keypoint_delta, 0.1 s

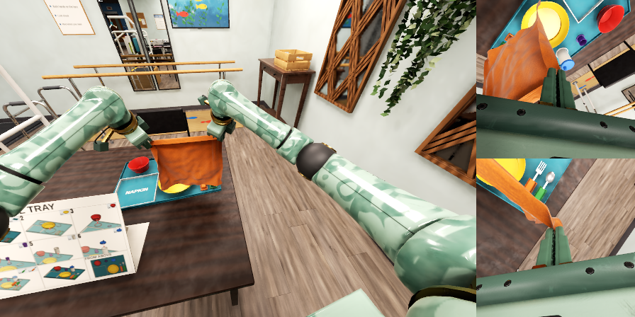R -65 331 520, -12 89 44, 46 -35 82, 2. L -329 329 468, -6 88 47, -74 -36 58, 2. Base. Head -18 40. Camera 678, 0 64 77, 100 0 0

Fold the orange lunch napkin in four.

R505503503506502499510498505 L494502500495503494489500500 B500500500
